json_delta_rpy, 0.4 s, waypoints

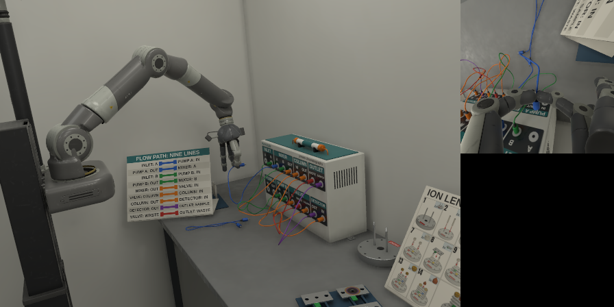R 679 145 205, -1 -32 -95, 17 94 -31, 0, tips 0 -14 158, 30 112 167, 0 8 160, -30 112 166. Base. Camera 29 -1414 689, 36 90 -25, 91 -40 -11

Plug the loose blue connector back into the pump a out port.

{"arm": {"position": {"x": 40.1, "y": 17.3, "z": -75.5}, "rotation": {"roll": -7.3, "pitch": 0.1, "yaw": 9.9}, "thumb": {"thumb_x": 0.0, "thumb_y": 3.0, "thumb_z": -2.1}, "index": {"index_x": 0.0, "index_y": -0.7, "index_z": 0.7}, "middle": {"middle_x": 0.0, "middle_y": -5.9, "middle_z": -3.1}, "ring": {"ring_x": 0.0, "ring_y": 0.0, "ring_z": -0.1}}, "base": {"forward": -0.2, "left": 0.0, "turn_left": 0.0}}
